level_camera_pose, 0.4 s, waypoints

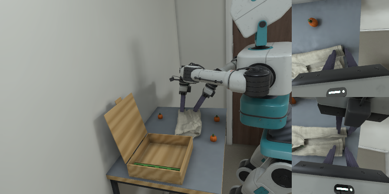R 245 583 1254, -55 83 7, 28 10 96, 37. L 162 587 1285, -16 99 -7, 25 10 96, 37. Base. Camera 609, -5 34 94, 99 14 0
R561646563445583507528510596037 L541647571484599493525510596037 B500500500

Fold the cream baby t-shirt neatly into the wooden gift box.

R561647563 L540648571
